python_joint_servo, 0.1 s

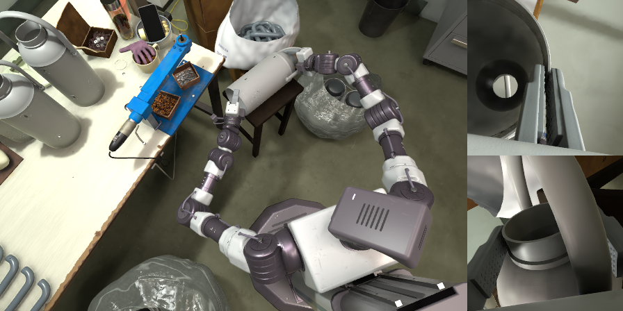R joints 62 29 -40 60 -51 -27 -28, 792 -214 602, 70 29 -65, -61 -23 -76, 84. L joints 40 33 -54 101 7 -25 -40, 697 68 673, 89 -46 -4, 5 2 100, 5. Torso joints 375. Camera 113 253 1663, 31 -7 -95, -34 -94 -4
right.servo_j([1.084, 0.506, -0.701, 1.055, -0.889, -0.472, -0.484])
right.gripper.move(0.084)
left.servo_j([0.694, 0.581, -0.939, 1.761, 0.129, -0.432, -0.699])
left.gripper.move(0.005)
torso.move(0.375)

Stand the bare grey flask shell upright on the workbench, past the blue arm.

right.servo_j([1.073, 0.526, -0.695, 1.195, -0.827, -0.510, -0.488])
right.gripper.move(0.075)
left.servo_j([0.687, 0.628, -0.935, 1.837, 0.184, -0.452, -0.690])
left.gripper.move(0.000)
